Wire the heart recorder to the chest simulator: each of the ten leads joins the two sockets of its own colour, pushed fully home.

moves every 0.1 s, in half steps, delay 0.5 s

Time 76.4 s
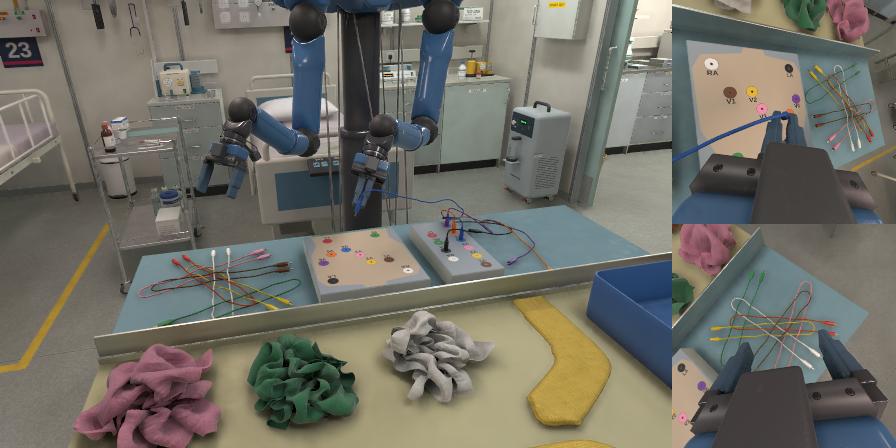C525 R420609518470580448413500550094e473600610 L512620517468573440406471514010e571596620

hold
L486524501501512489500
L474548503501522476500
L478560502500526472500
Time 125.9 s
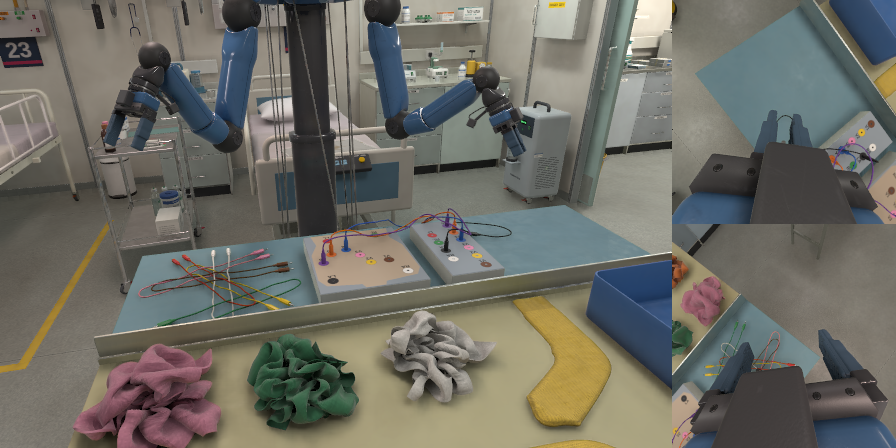C525 R372573509470580448414500550094e416587584 L633601564542585468442497418021e553591623

L490542503514492530500
L488542502513490528500
L488542502512490527500
L488542502510492525500
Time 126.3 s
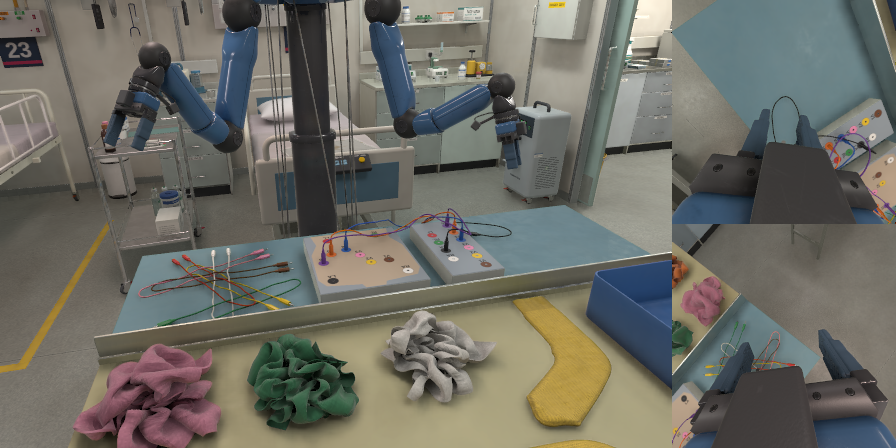C525 R372573509470580448414500550094e416587584 L630612564519596479449491414040e560589619

L490540500510490525500
L489540499512490524500
L489540499512490524500
L489538499514492527500
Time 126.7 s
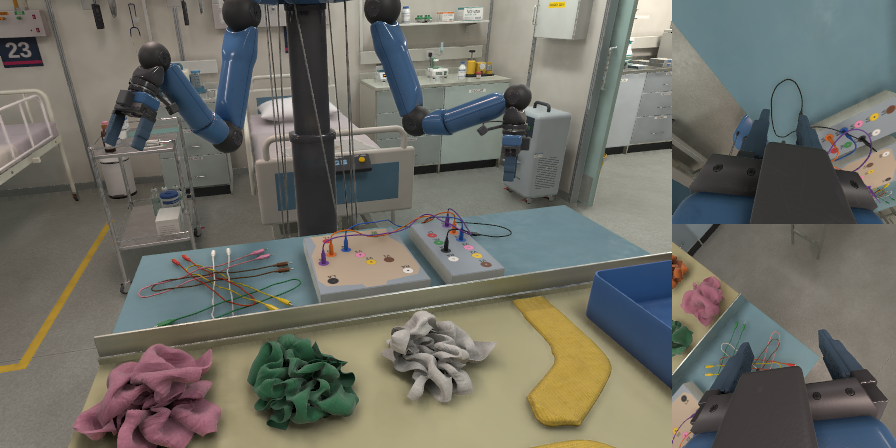C525 R372573509470580448414500550094e416587584 L627622565497599489457489410040e566586615

L489534499517492527500
L486530499517494527500
L486530499517496527500
L486530496515494524500
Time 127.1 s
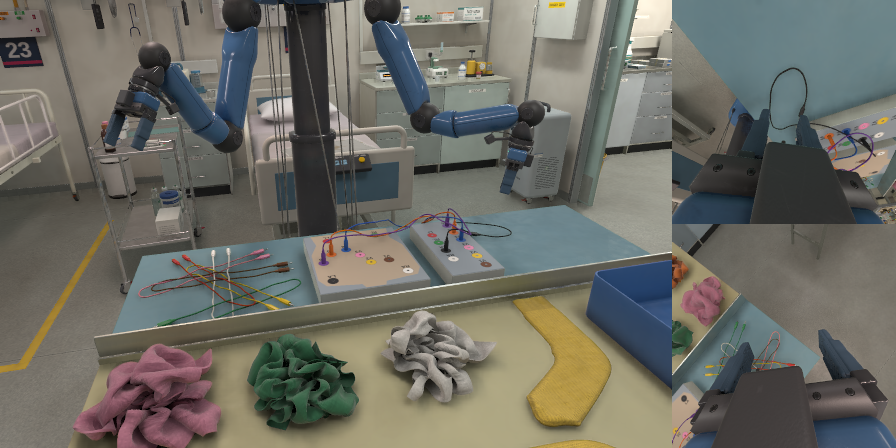C525 R372573509470580448414500550094e416587584 L625631565480598496465489407040e572583611

L485530494511494520500
L489518496507496512500
hold
L498500501
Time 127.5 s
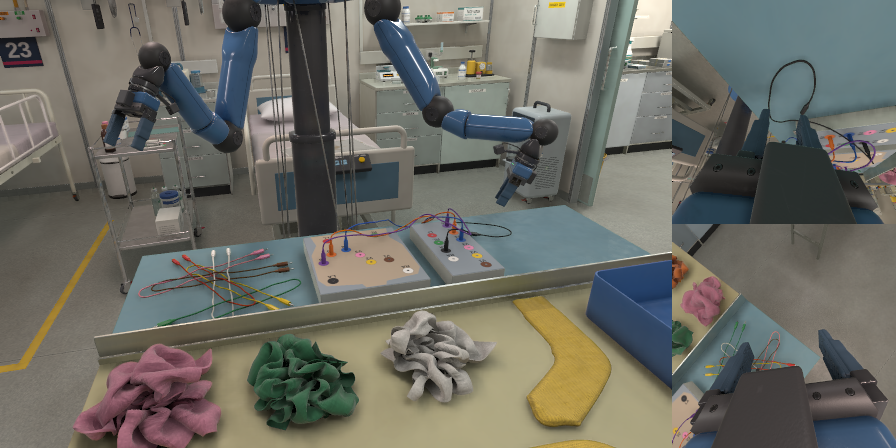C525 R372573509470580448414500550094e416587584 L622640564458590507474495404040e581577605

hold
L497500500
L486502489
L471504477
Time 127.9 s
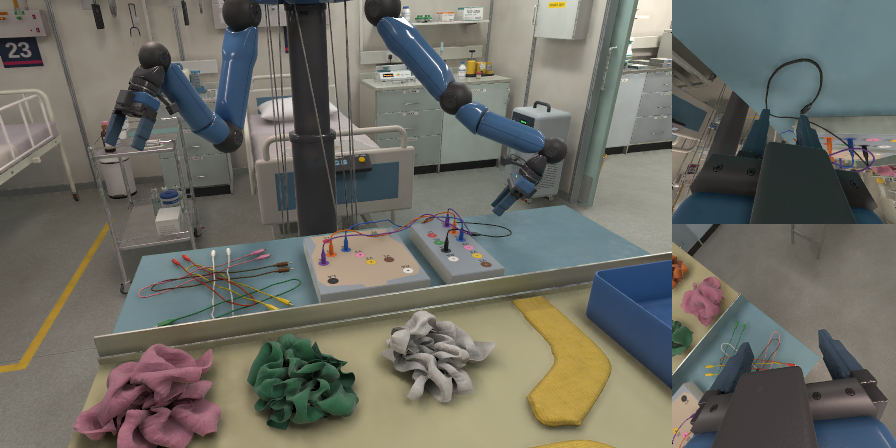C525 R372573509470580448414500550094e416587584 L619646563444582513478500402040e592566597

L458508464
L451512460
L455516464
L467514473499502498500
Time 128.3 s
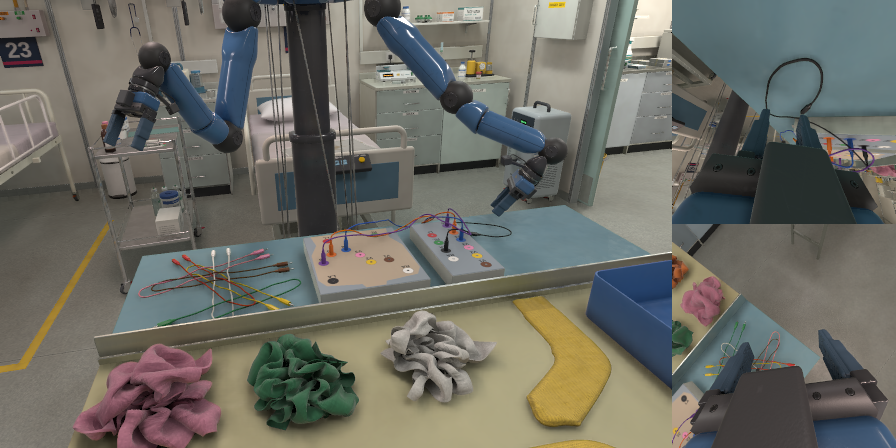C525 R372573509470580448414500550094e416587584 L619646563444582513478500402040e592566597

L483508485
L496502495500500500500
hold
hold
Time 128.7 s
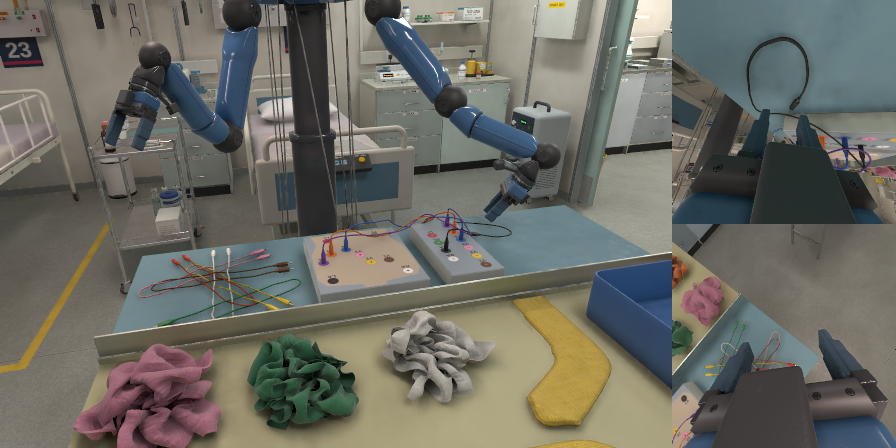C525 R372573509470580448414500550094e416587584 L612647557444582513478500402040e586569595

L489508506500498500487
L479516509
L479522509500498500500
L485524507498498501500
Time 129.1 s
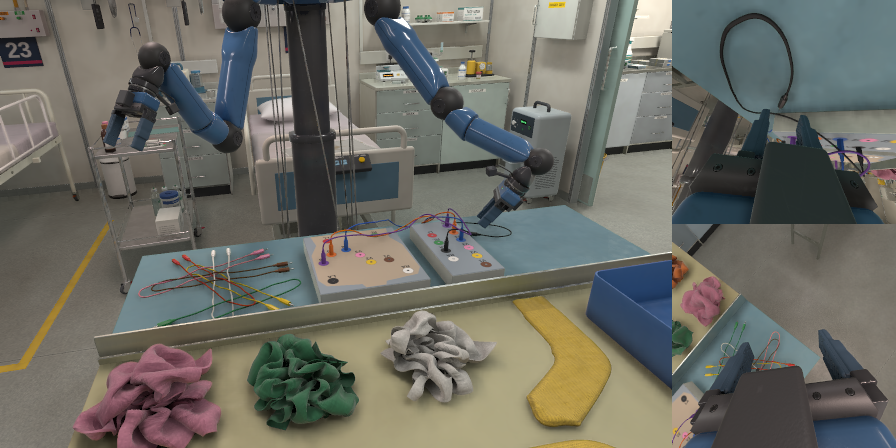C525 R372573509470580448414500550094e416587584 L606650552445582513477500403040e584569593

L489528506498496501500
L494528502
L500524500
L500516500
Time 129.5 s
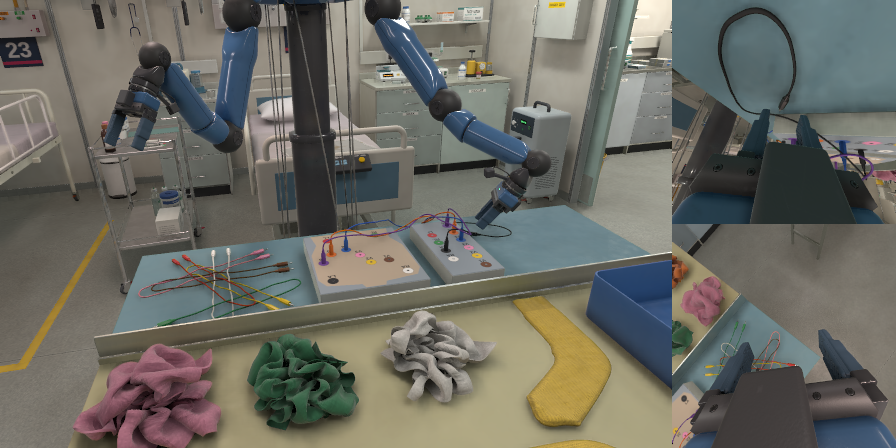C525 R372573509470580448414500550094e416587584 L604652553445582513478500402040e582571595

hold
L500502500
L500500500500500500473
hold
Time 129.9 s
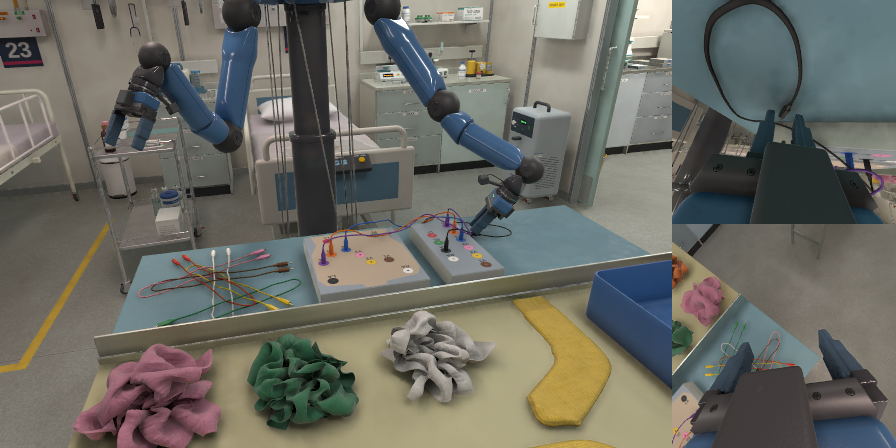C525 R372573509470580448414500550094e416587584 L601658554444582511480499402027e582571595

hold
hold
hold
hold
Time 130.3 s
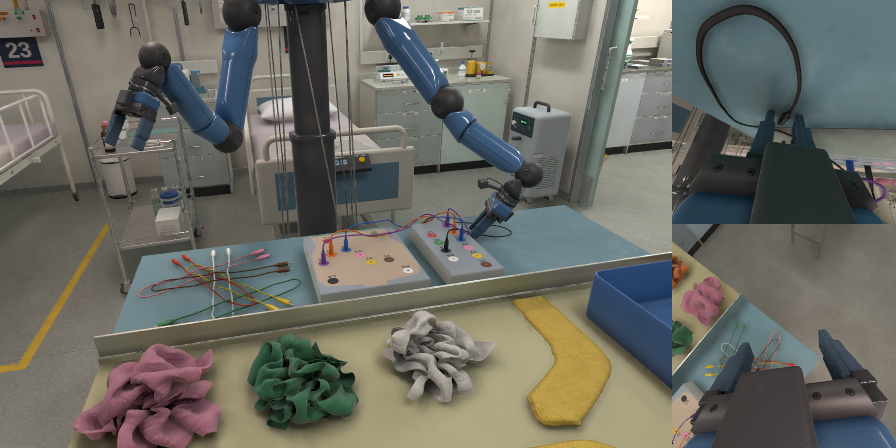C525 R372573509470580448414500550094e416587584 L601660554444582511480499402027e584569593

hold
hold
L500482497499502498500
L499464496496504498500
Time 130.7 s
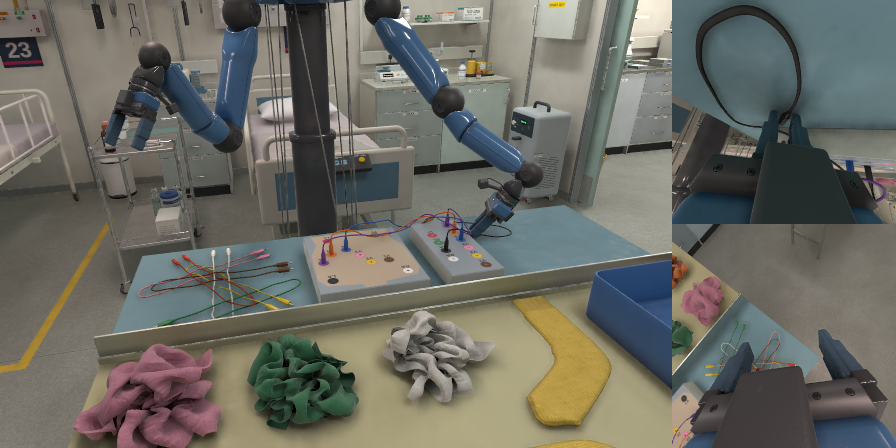C525 R372573509470580448414500550094e416587584 L601660554444582511480499402012e584569593

L492448491490510498500
L486436483483514495500
L483430475476514489500
L480432470470514486500
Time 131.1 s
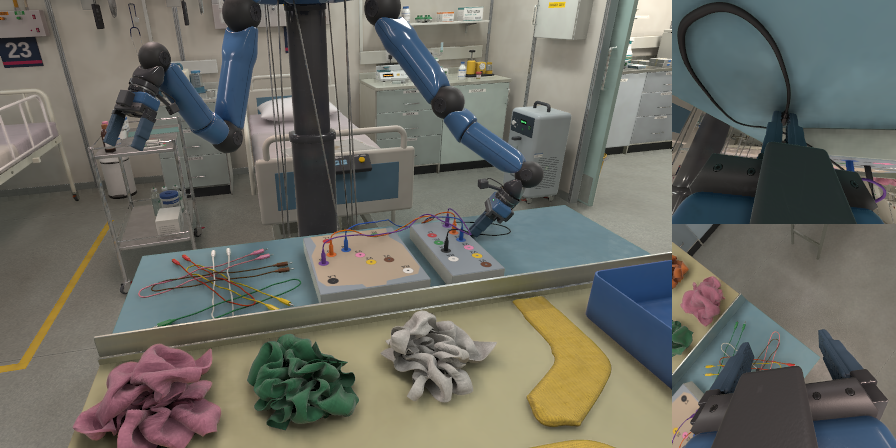C525 R372573509470580448414500550094e416587584 L601660554444582511480499402010e584569593

L477432465469514484500
L474432465469512484500
L471432462469514484500
L469430456469516487500
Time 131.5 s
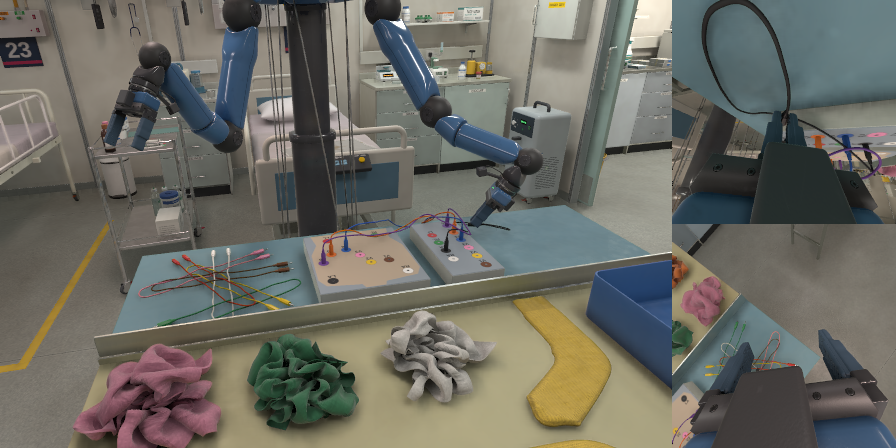C525 R372573509469580448414500550094e416587584 L600649552447585508473493404010e575577599

L462426451470518488500
L457424447470520488500
L450426445471522490500
L443426443474524493500
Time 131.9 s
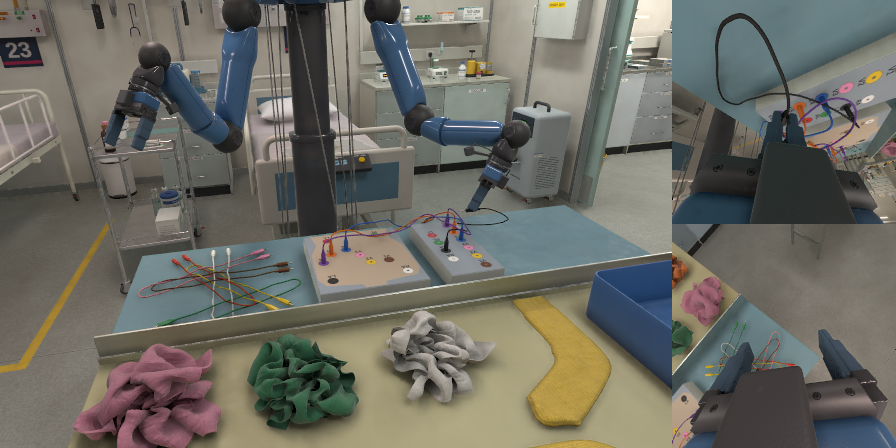C525 R372573509470580448414500550094e416587584 L595634544459591493462476411010e565584606

L439428441477526493500
L438434443478528492500
L434440441479528494500
L429446442484528493500
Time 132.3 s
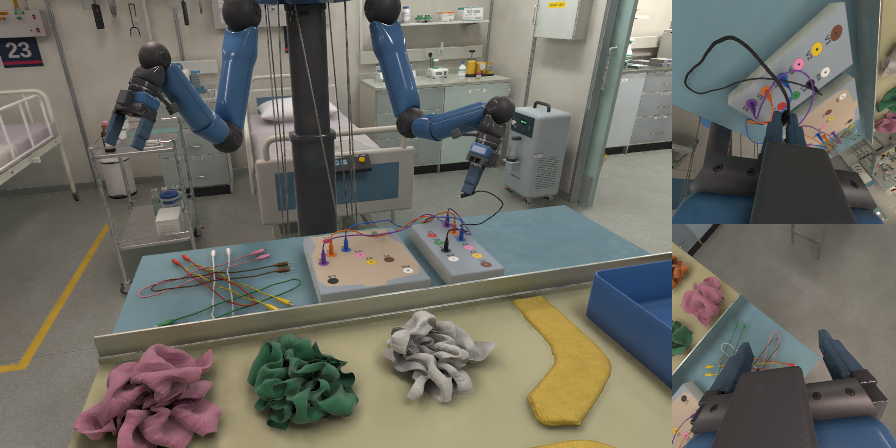C525 R372573509470580448414500550094e416587584 L587618534466591477447461425010e559586608

L424454441486530493500
L419462442489532493500
L418472443491532492500
L415480443492530491500
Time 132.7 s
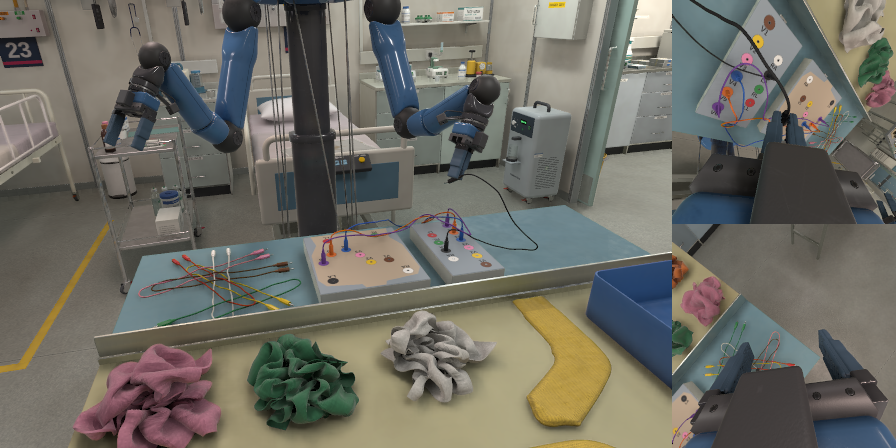C525 R372573509470580448414500550094e416587584 L576604523467589468433454442010e557585602

L410492444484528490500
L409502445477526491500
L410516450472522492500
L411528454471522493500
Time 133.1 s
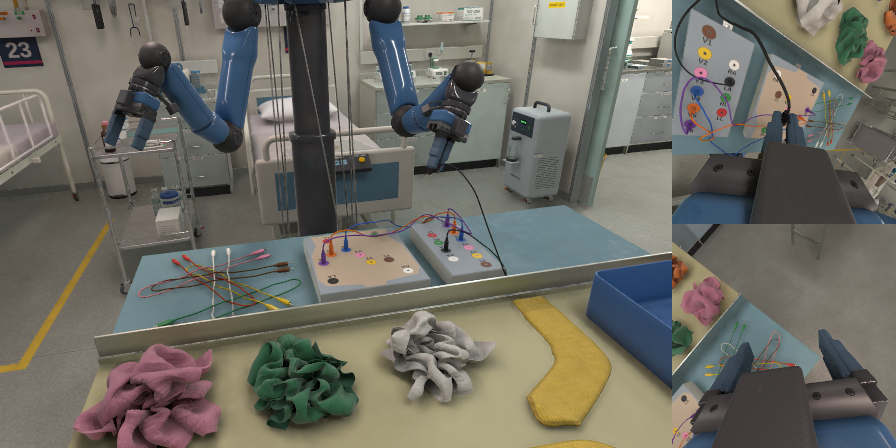C525 R372573509470580448414500550094e416587584 L559593509464586465420452465010e554581592

L413540460472522492500
L417550462472522492500
L424562467471522490500
L429570473470522491500
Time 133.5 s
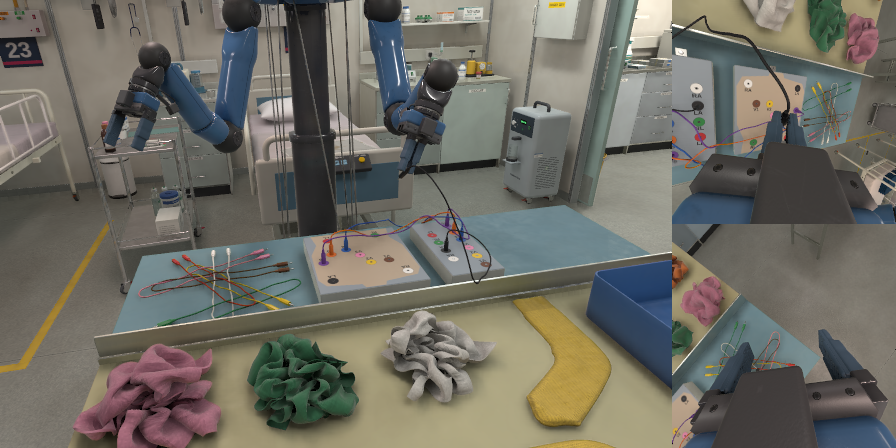C525 R372573509470580448414500550094e416587584 L537590495462586464410457492010e547578585

L435578478470522491500
L444584482470520491500
L454592488470520491500
L465594492471520490500
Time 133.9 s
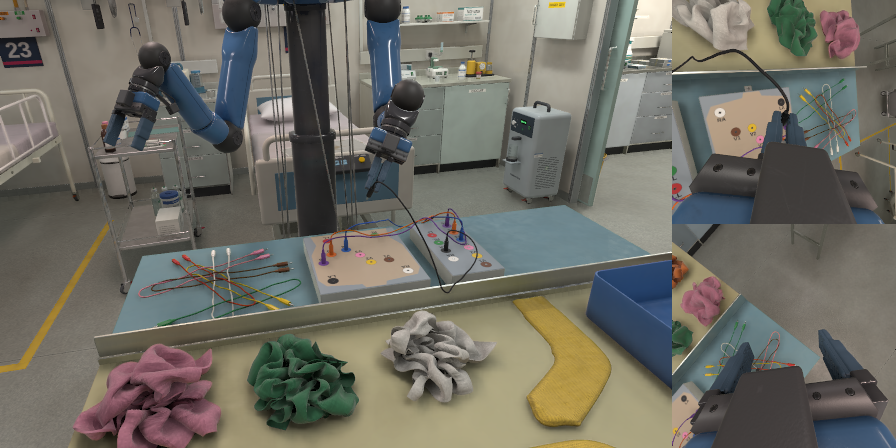C525 R372573509470580448414500550094e416587584 L517598485461580454408464516010e539580587

L478588495472520492500
L490576498471518493500
L502558499477514493500
L506544501482508494500
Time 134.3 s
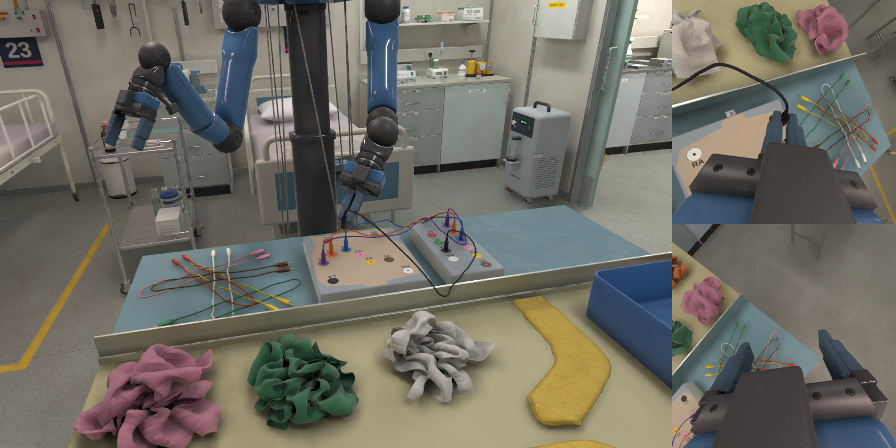C525 R372573509470580448414500550094e416587584 L504612480458572445410475536010e534582591

L503522500490504498500
hold
L503500500
hold
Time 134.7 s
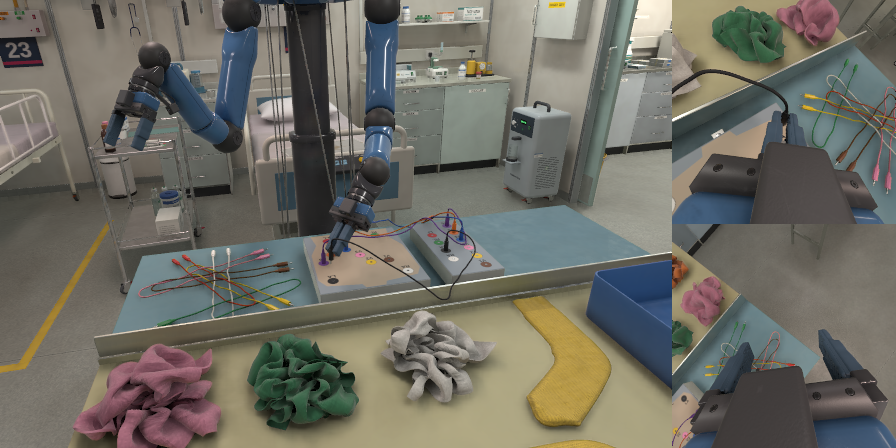C525 R372573509470580448414500550094e416587584 L496633478452561436417493556010e533583593

hold
L500508500
L500516500
L501516502
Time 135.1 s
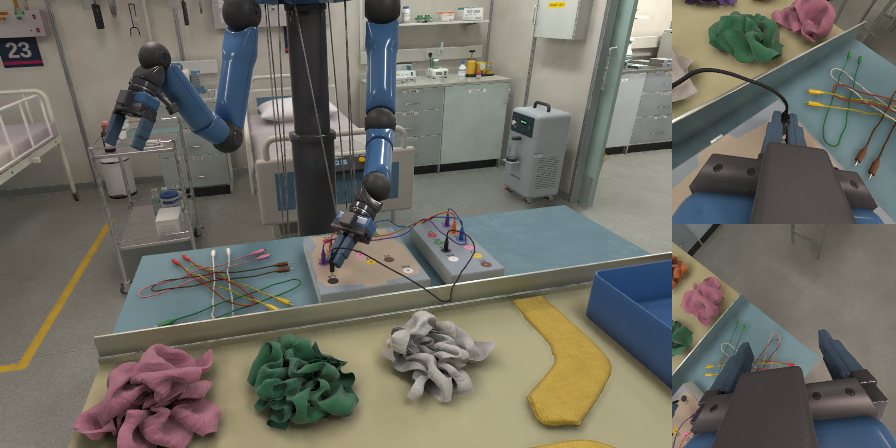C525 R372573509470580448414500550094e416587584 L496639478451557434419500559010e533583593

L500514500
L500514500
L500512500502500499500
hold
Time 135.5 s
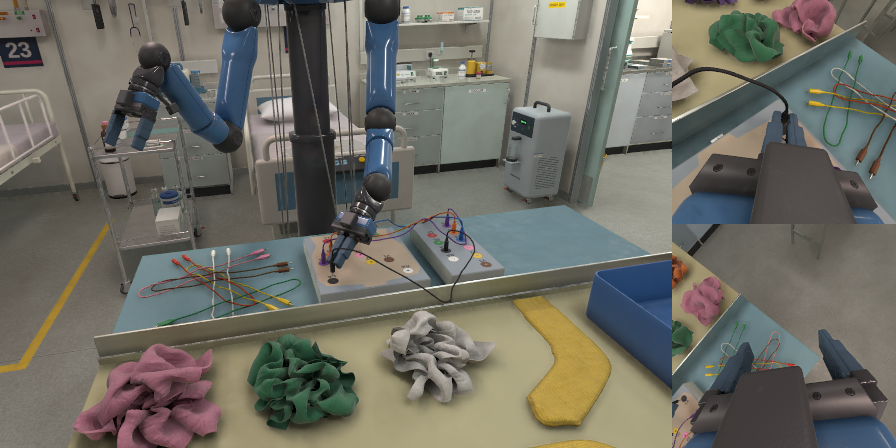C525 R372573509470580448414500550094e416587584 L496640477451557434419500559010e533583592

L501508502
hold
hold
L501514502
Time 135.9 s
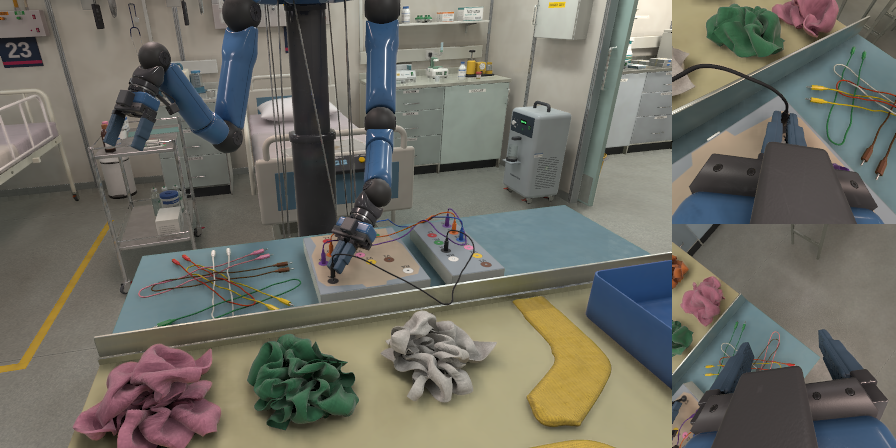C525 R372573509470580448414500550094e416587584 L496644477451557434419500559010e533582591

L500522503503500497500
L501526504505500496500
L502530506507500496500
L502532506507500496500
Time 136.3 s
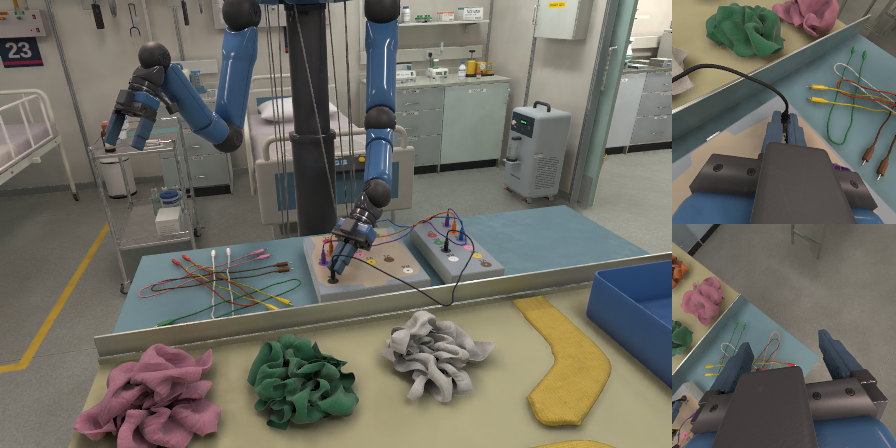C525 R372573509470580448414500550094e416587584 L496644477451557434419500559010e533581590

L501530504507500496500
hold
hold
hold
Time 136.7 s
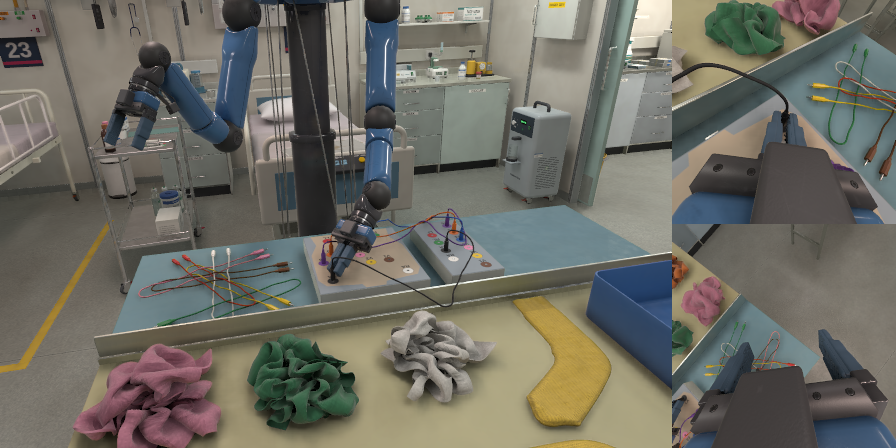C525 R372572510470580448414500550094e416587584 L496645477451557434419500559010e533581589

L503518503505500496500
L501508502503500497500
L501502502502500499500
L500496500498500501500
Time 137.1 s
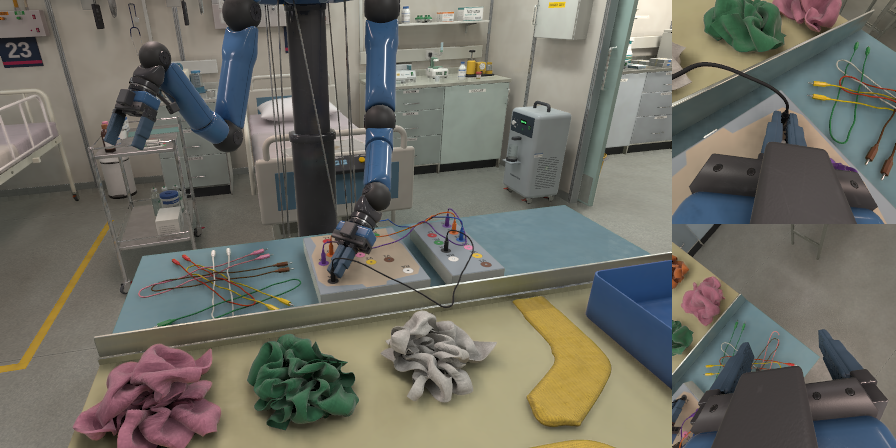C525 R372572510470580448414500550094e416587584 L496646478452558434419500559010e533580588

hold
hold
hold
hold
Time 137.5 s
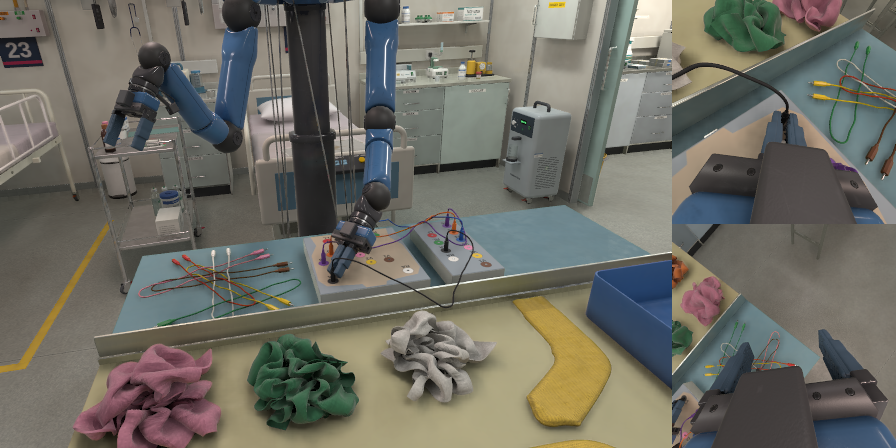C525 R372573509470580448414500550094e416587584 L496646478452558434419500559010e533581589

L502498499500500500511
R503498500499500498460
R521490494496506495460 L500500500
R540482483491512492460 L501500502
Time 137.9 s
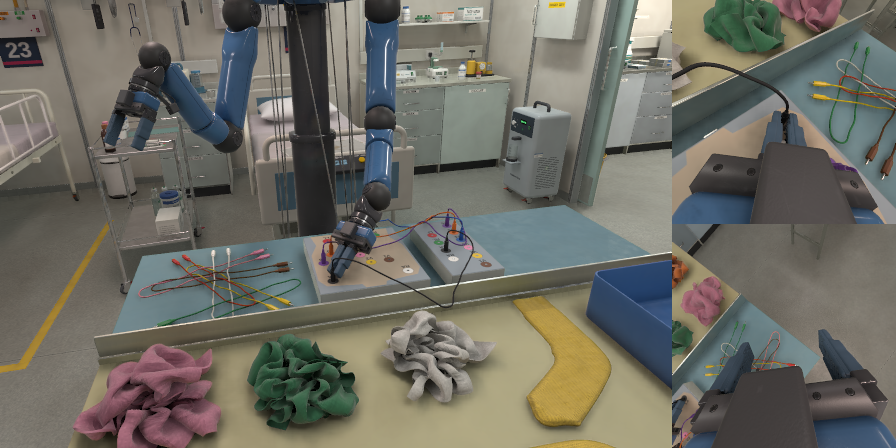C525 R372573509470580448414500550094e416587584 L496646478452558434419500559010e533581589

R557484474484514487500 L509498511
R567494468483516483500 L515492519
R571502470484516477460 L516474520500496500500
R571510473486516473470 L515452516501492502500
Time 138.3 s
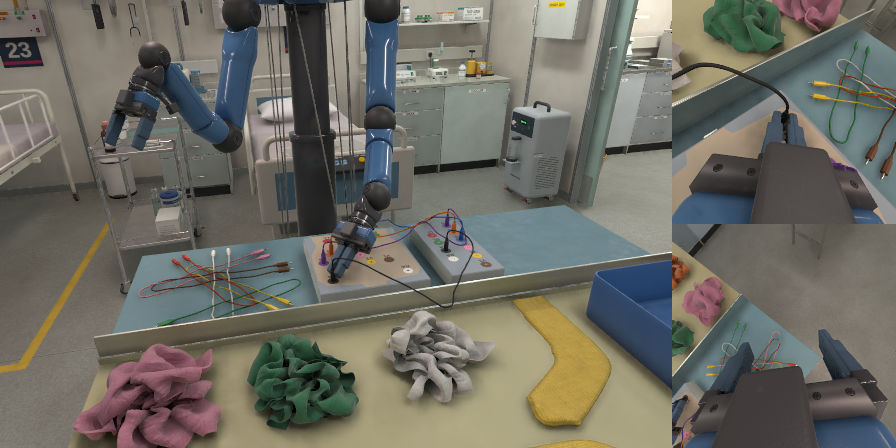C525 R373572509470580448414501551094e416587584 L496646478452558434419500559010e533581589

R569518474492516471500 L525436518504484502500
R568522473496514467500 L540430524506478501500
R567526474502514465500 L555434533506474501500
R563532477505514465500 L567440541506474501500
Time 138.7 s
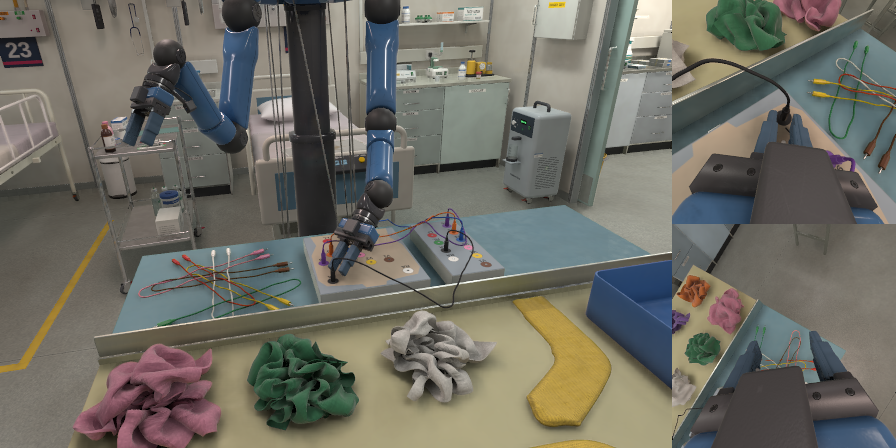C525 R384570504472577443420514559070e420587583 L498645479452558434419500559021e534583593

R560534479509514467500 L575448545507474499500
R557536482512514467500 L582454547508474501500
R554536484513514469500 L583462548506474501500
R551538484517514470500 L585468550507474499500
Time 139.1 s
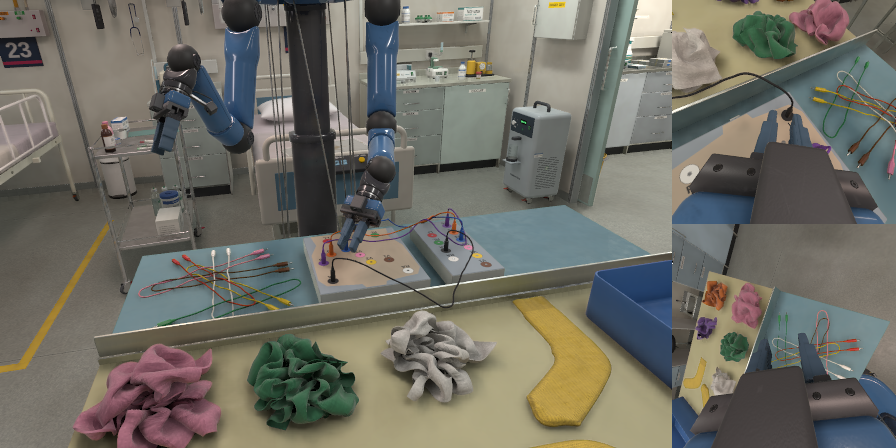C525 R401574497484579441436537567040e424588583 L506630485461560430412498547021e535588604

R548540486520514471500 L589472552507474499500
R547542488521514472500 L590476550507474499500
R547544488523514474500 L589482552507474499500
R547546488521514475500 L590484553507474499500
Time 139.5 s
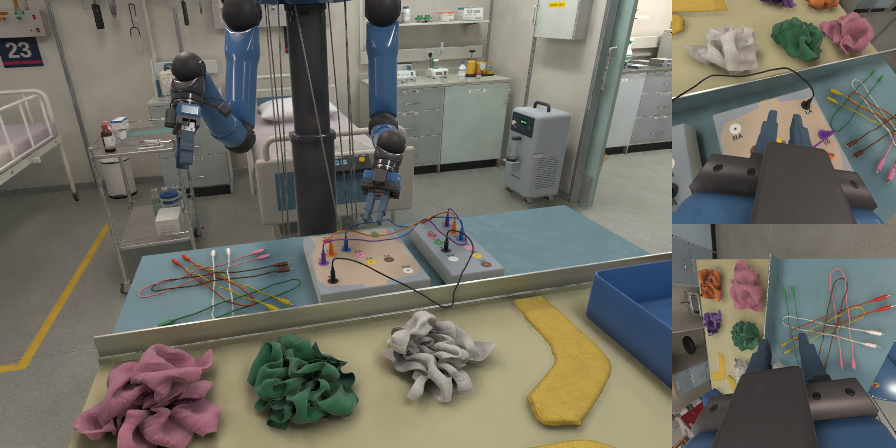C525 R413581493497585448452545576040e426587580 L521620494473563427405496531021e538591616

R547550485515516475500 L591484555507472499500
R549554484510520474500 L590486553507472499500
R546556483507520474500 L590488553507474499500
R546558483506520472500 L593488553507474499500
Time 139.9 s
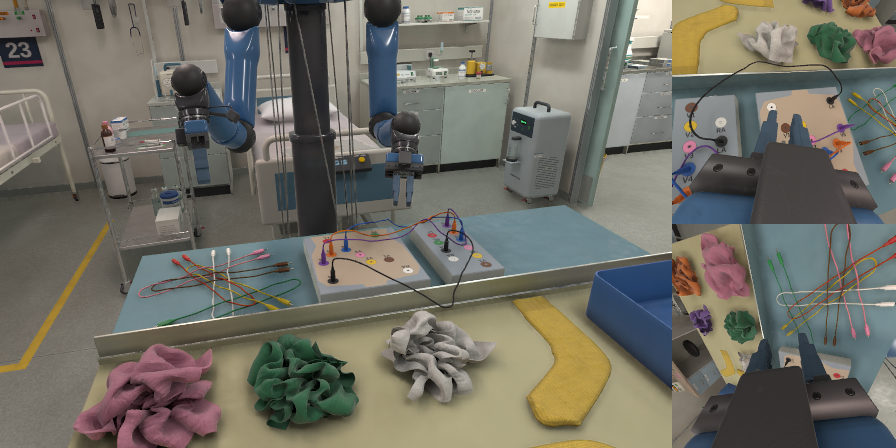C525 R425591489513592462473540588040e427585575 L542613507490567427400495508021e539593626

R543558483506522472500 L591490555507474499500
R542560481504522473500 L591492555506474501500
R540560483504522473500 L593492553506474501500
R539560484504522473500 L593492553507474499500
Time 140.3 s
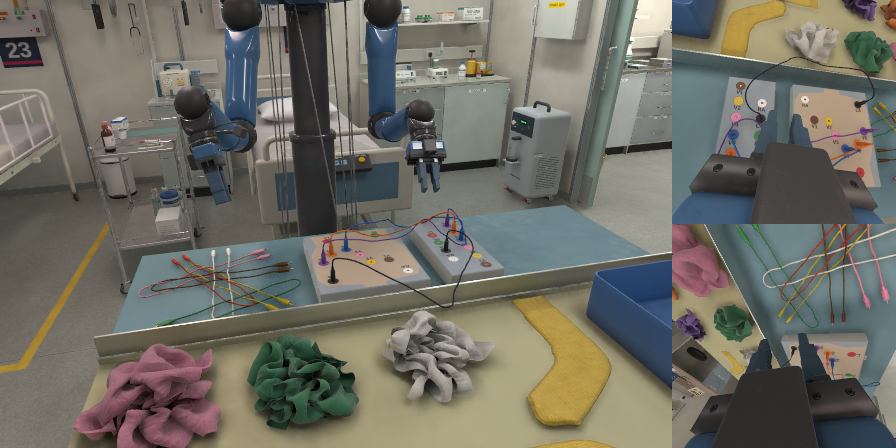C525 R436603485527592470493533594040e428584574 L562609519505571430401495487021e538593633

R536560484504520473500 L591490555507474499500
R534562485504520473500 L591492555506472501500
R534564485504522473500 L592492556506472501500
R533564486504522473500 L592490556506474501500
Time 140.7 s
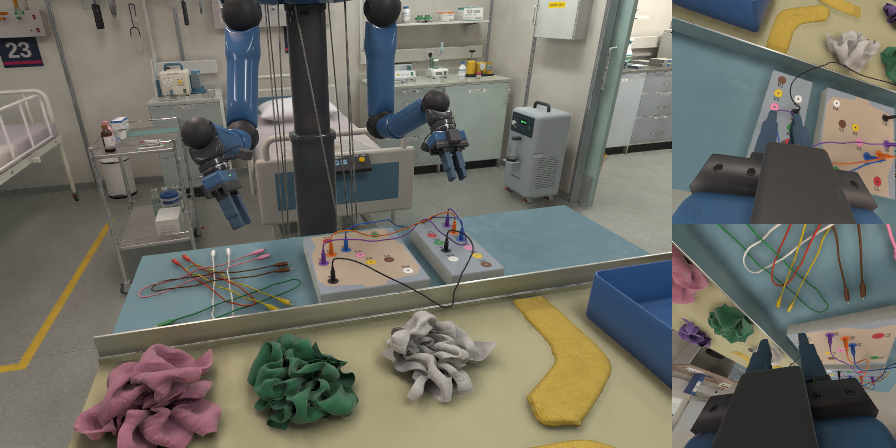C525 R446617481540586469515527595040e429586577 L583607531519574435406495467021e538593635

R530564486504522473500 L592490556504474499500
R527562486504522473500 L590492556504474499500
R520552486504518476500 L583490551506472501500
R514540489503514482500 L572490544506472501500
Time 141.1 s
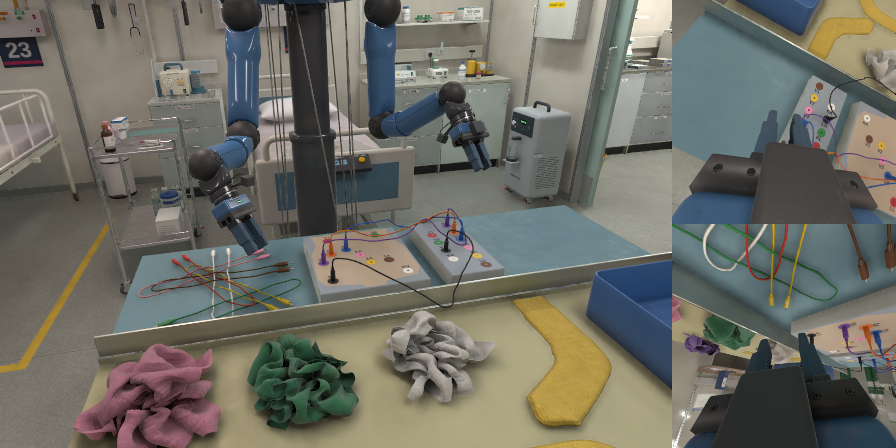C525 R454631478552578465535517592040e430586578 L603605544531577444414497448021e539593633

R506522495501510492500 L558492536504474499500
L543494527503476500500
R498498501500500500500 L524496517
L508498506502496499500
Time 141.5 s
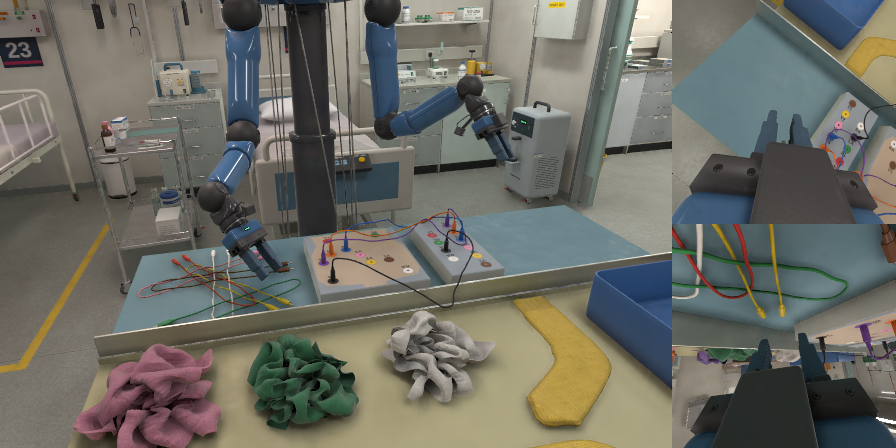C525 R461645475561568459552504585040e430586577 L623602556541579454426498432021e543593630

hold
hold
hold
hold
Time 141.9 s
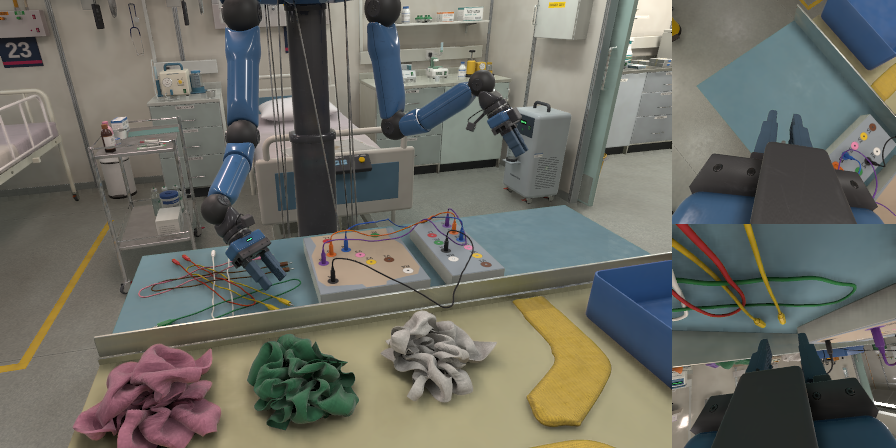C525 R462649474563564456557500582040e430585575 L634601563548580463439500420021e549592626

R512506493500500500487
R523516487
R521522485499502498500
R517526489
R511528491
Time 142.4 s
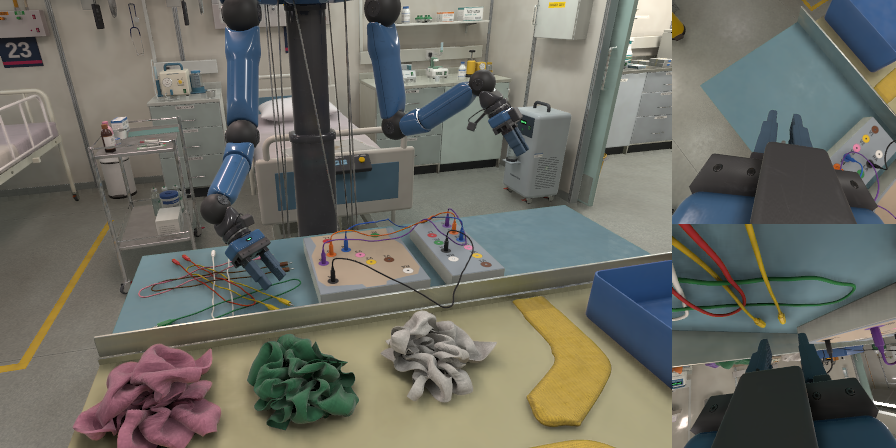C525 R462649474563565456557500582040e430585575 L635601564549580465441500419021e549592626

R505528496
R503522500
R501514502
R498508501
